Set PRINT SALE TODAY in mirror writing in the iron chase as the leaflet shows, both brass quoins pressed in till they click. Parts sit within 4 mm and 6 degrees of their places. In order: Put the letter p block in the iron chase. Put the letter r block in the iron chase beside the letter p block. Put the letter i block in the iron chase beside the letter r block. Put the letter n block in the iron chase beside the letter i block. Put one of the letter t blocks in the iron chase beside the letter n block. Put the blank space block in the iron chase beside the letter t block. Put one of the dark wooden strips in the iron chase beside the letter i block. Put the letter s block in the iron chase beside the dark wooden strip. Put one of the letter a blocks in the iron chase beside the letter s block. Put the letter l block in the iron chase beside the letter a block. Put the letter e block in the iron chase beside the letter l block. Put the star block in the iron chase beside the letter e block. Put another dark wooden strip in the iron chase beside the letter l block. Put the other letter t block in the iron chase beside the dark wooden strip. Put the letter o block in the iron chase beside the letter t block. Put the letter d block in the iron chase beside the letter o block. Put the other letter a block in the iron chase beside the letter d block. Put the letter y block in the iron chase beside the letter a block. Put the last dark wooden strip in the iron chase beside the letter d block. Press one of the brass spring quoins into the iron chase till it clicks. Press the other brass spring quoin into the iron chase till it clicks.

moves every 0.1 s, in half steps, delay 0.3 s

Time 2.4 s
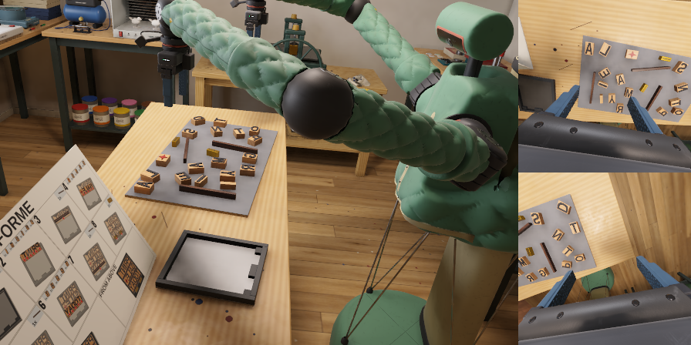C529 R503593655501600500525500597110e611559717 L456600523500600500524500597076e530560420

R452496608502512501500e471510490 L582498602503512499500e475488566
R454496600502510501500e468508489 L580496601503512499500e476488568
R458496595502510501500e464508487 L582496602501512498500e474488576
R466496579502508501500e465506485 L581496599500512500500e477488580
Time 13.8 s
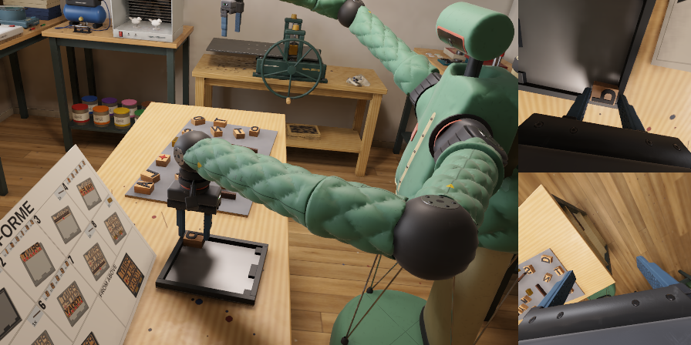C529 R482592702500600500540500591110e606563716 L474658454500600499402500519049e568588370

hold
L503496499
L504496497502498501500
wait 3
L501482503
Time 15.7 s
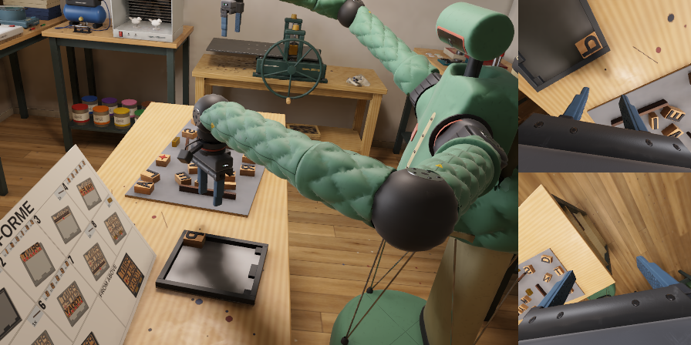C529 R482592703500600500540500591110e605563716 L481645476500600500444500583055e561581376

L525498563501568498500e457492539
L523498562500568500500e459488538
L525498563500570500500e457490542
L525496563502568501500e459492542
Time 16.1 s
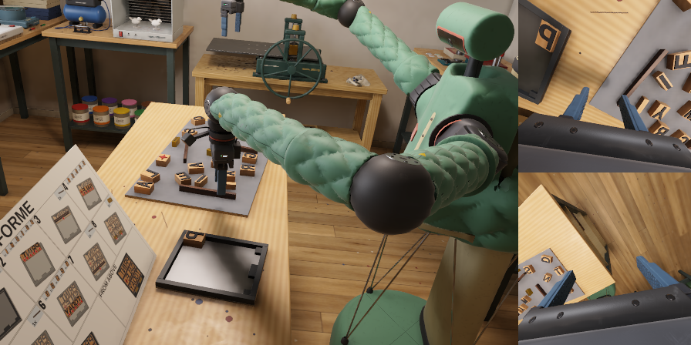C529 R482592703500600500540500591110e606563716 L486645489500600500490500600055e555579382

L526496561502566501500e458494544
L525498563500568500500e455498547
L523498562500568500500e457496548
L526500566500568500500e455496551
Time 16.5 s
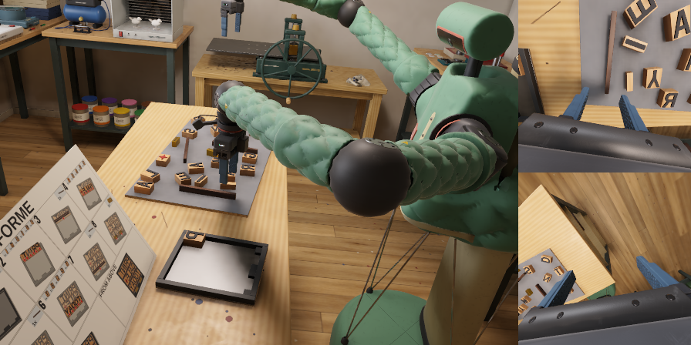C529 R482592703500600500540500591110e606563716 L491645503500600500540500592055e548576389

L526500566500568500500e455494556
L526504566501568498500e455500556
L527510567501568498500e454506558
L527514564502564501500e456508559
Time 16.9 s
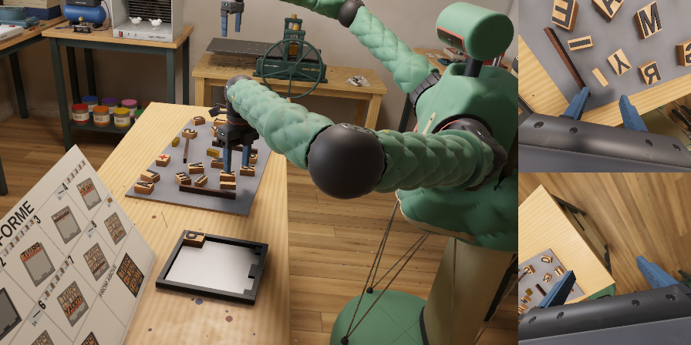C529 R482592703500600500540500591110e606563716 L496645517500600499578501562055e540574398

L525518563502560501500
L522520555500552500500
L518520545500542500500
L515514529502528501500
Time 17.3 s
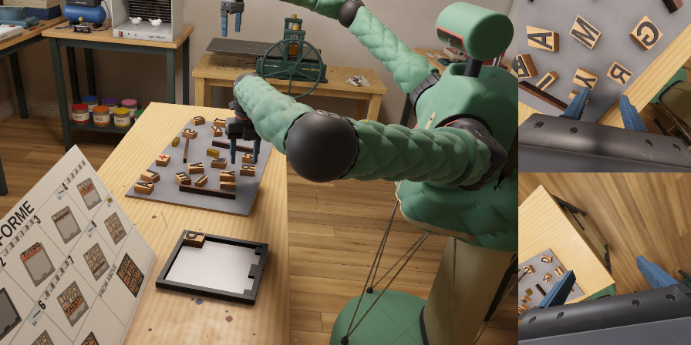C529 R482592703500600500540500591110e606563716 L501648531500600500598500518055e532574408

L509508518502518501500
L507502508
L504500502
hold
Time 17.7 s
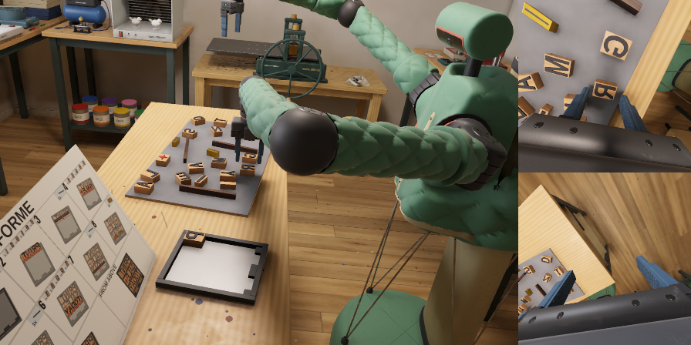C529 R482592703500600500540500591110e606563716 L504652540500600500600500490055e526576416

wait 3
L500498496
L501498494
hold
hold
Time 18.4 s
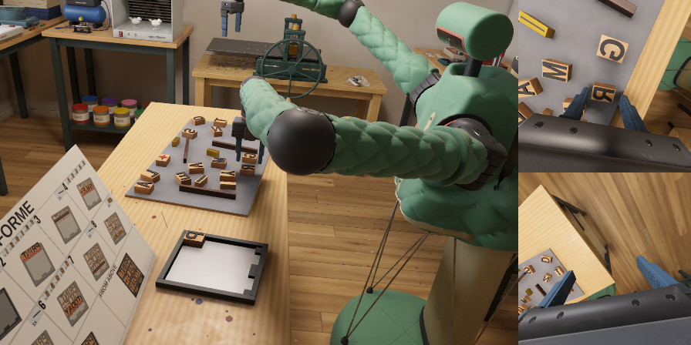C529 R482592703500600500540500591110e606563716 L505652541500600500599500488055e525576418

L503498499
hold
L500500496e496498509
L500502491501498498500e497502505
L501504489501496498500
L501510489500496500500
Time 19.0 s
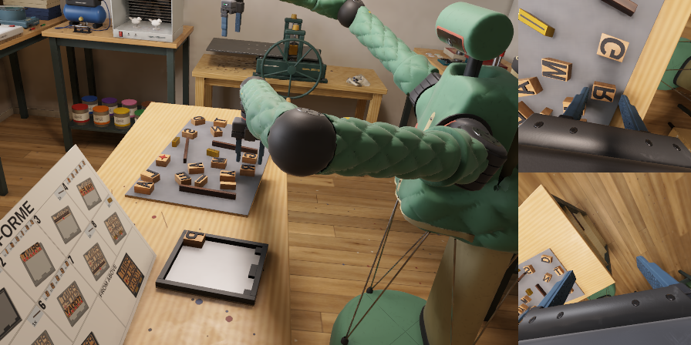C529 R482592703500600500540500591110e606563716 L505652540500600500599500488055e526577417

L501512494
L501516498500498500500
L501514498
L501510498
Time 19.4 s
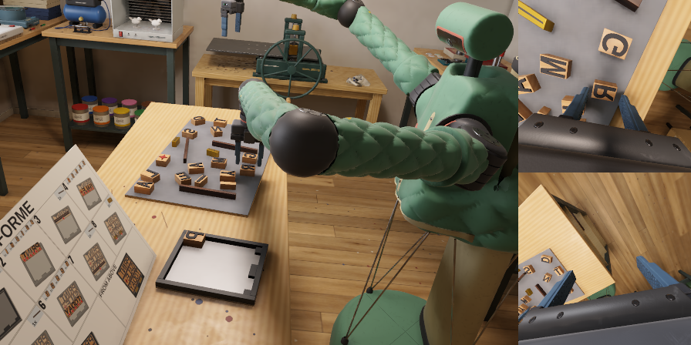C529 R482592703500600500540500591110e606563716 L504654539500600500600500490055e526576416

hold
L504500497
L502498496500500500483
hold
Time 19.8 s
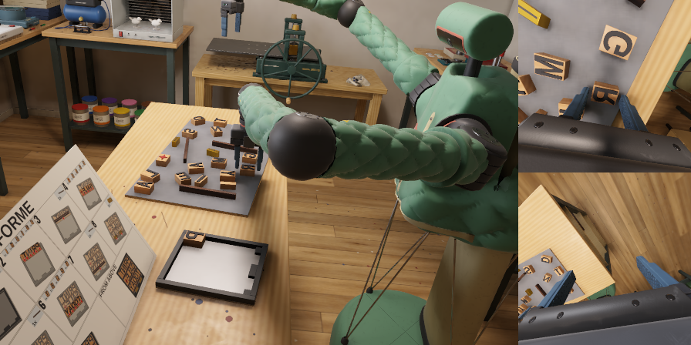C529 R482592703500600500540500591110e606563716 L504657539500600500600500491055e526578416

hold
L503498499
hold
L503498499500500500493
